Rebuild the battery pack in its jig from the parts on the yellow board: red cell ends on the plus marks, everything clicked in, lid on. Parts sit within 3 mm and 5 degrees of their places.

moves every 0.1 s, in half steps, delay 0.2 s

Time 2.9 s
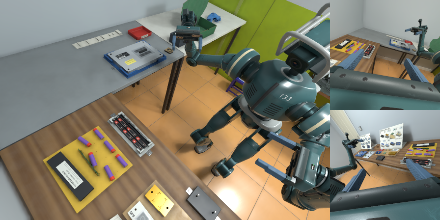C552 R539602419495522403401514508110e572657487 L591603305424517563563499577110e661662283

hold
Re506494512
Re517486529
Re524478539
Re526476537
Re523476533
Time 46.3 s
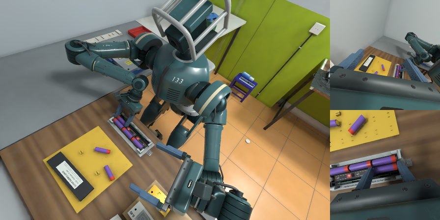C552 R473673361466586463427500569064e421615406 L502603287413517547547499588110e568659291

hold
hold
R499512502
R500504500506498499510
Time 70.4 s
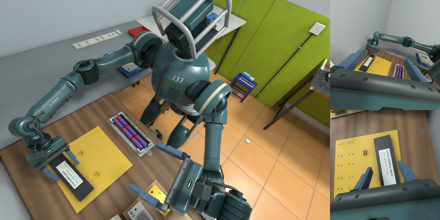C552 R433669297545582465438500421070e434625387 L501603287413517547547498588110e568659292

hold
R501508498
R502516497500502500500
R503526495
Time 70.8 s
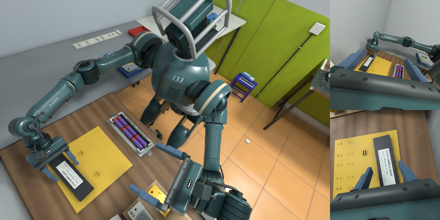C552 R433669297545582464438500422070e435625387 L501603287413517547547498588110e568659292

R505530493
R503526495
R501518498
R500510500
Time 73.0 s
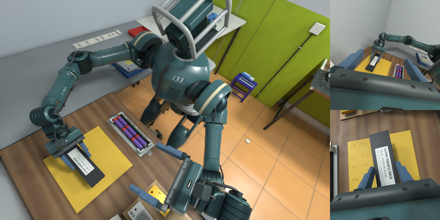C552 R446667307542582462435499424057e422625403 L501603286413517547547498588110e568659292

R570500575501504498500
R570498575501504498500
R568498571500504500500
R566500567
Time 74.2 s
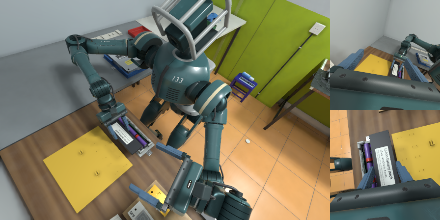C552 R477666339541582460431499428057e414621424 L501603287413517547547498588110e568659292

R539506546
R529518535
R513528513
R502530501e501508498
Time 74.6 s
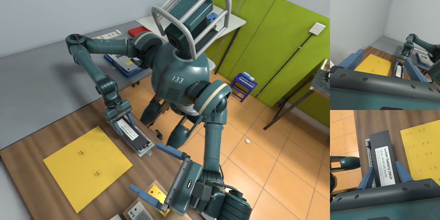C552 R483666346542582462431503428057e414620426 L501603286413517547547498588110e568659292

R500524500
R500520500
R497520501
R496522502
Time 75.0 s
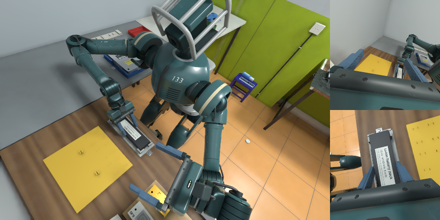C552 R485672348543582462431503427057e414622426 L502603287413517547547498588110e568659292

R496524502
R496524502
hold
hold
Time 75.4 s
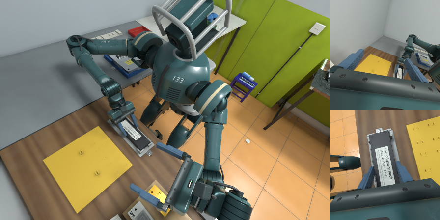C552 R486672348543581461431501428057e414623427 L502603287413517547547499588110e568659292

R497512501
R497502501506500502513
R497500501
R500496500503498499500
hold
R500498500500500500510
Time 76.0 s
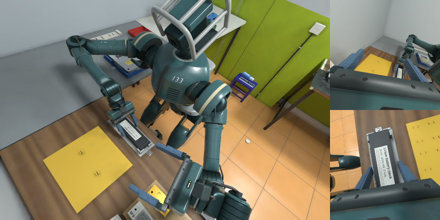C552 R485673348542582462431502428070e414623426 L501603286413517547547498588110e568659292

R500488500
R500474500
R494454505
R485436514
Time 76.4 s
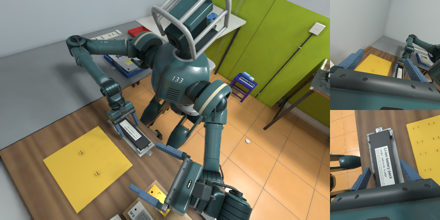C552 R485671348543582462431502427080e414622426 L501603287413517547547498588110e568659292

R471426528
R460428538
R454434542
R458440539e501478559
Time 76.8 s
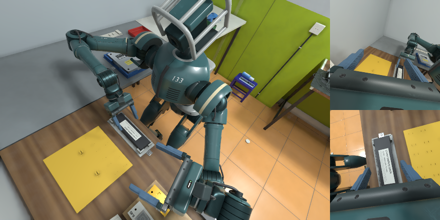C552 R482659351542582462431502427080e413617431 L502603286413517547547498588110e568659292

R471456528e501482544
R483472518
R492488509
R496496502
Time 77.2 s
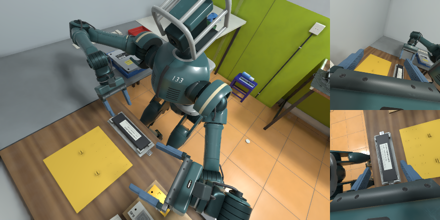C552 R474646359542582462431502428080e413613444 L501603287413517547547498588110e568659292

hold
hold
hold
hold
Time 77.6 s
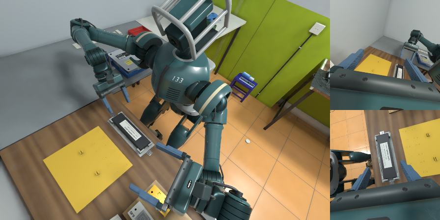C552 R473645360543582462431502427080e414612445 L501603287413517547547498588110e568659292

hold
hold
hold
hold
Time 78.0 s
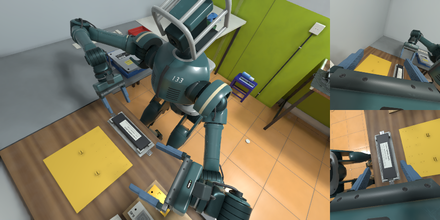C552 R473645360542582462431502427080e413612445 L501603287413517547547498588110e568659292

hold
hold
hold
hold
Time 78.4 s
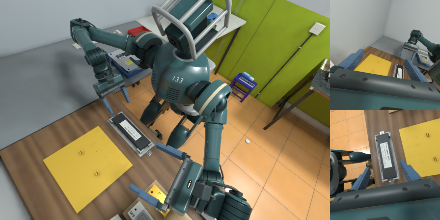C552 R473645360542582462431502427080e413612445 L501603287413517547547498588110e568659292

done
